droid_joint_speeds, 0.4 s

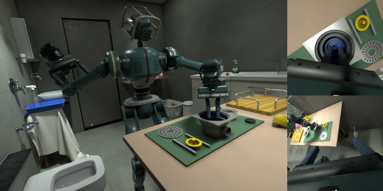R joints -25 61 67 118 -70 90 -4, 341 -415 304, 59 51 -62, 42 -86 -30, 110. L joints 69 27 -68 81 -115 83 14, 576 112 89, 22 -14 -96, -57 -82 -1, 22. Torso joints 411. Base. Camera 1016 -328 322, -93 30 -20, 32 94 -10

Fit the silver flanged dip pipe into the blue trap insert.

[0.00, 0.00, 0.00, 0.00, 0.00, 0.00, 0.00, 0.00, -0.02, 0.38, 0.14, 0.32, 0.27, 0.00, -0.49, 0.42, 0.000, 0.000, 0.000, 0.000]
